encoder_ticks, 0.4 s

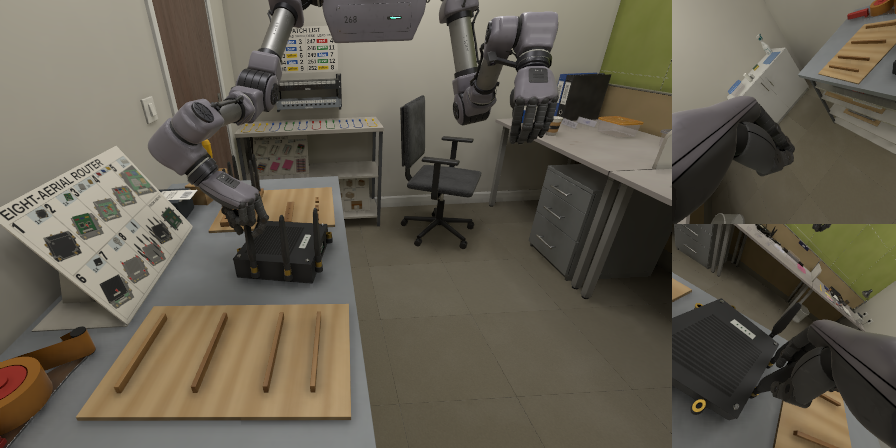R joints 37 14 54 51 -94 -92, 560 -295 1004, 1 4 -100, 7 100 4, 21, tips 15 29 124, 22 65 125, 5 65 125, -11 40 65, -27 38 59. L joints 8 12 127 19 -97 -3, 468 280 1167, 1 0 -100, -97 25 -1, 0, tips 14 -39 124, 21 -48 125, 5 -49 125, -11 -51 122, -29 -52 109. Torso joints 676. Base. Camera 1220 -70 1366, -88 -4 -47, -3 100 -3
2472,2212,2666,2624,973,1003,21,15,29,124,22,65,125,5,65,125,-11,40,65,-27,38,59,2138,2184,3497,2268,947,2010,0,14,-39,124,21,-48,125,5,-49,125,-11,-51,122,-29,-52,109,676,0,0,2048

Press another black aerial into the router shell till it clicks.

2411,2245,2883,2670,924,1188,27,15,25,124,22,69,125,5,69,125,-11,40,66,-27,38,59,2137,2184,3498,2267,947,2010,0,15,-42,123,20,-51,125,5,-49,124,-12,-51,122,-29,-52,109,676,0,0,2048
